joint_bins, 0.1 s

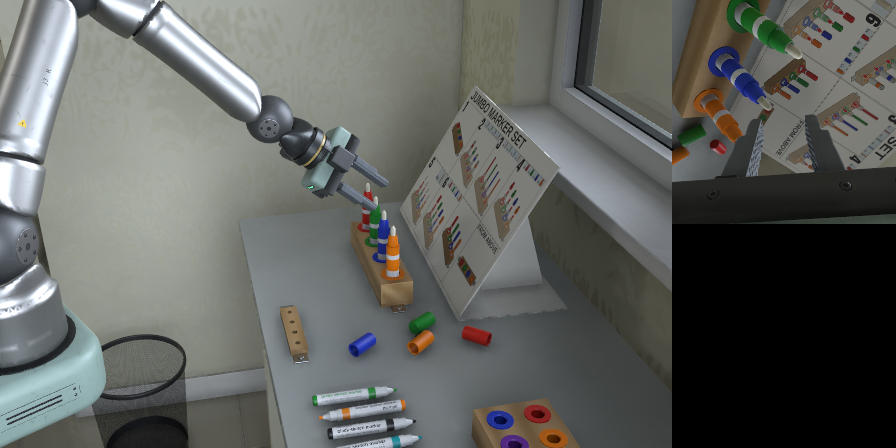R joints -36 35 -48 116 -138 4 -133, 636 -109 174, 64 -42 -64, 76 24 60, 37. Torso joints 459. Base. Camera -209 -1051 763, 56 69 -46, 77 -64 -2

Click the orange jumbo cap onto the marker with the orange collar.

136 131 122 121 135 103 138 87 128 128 128 128
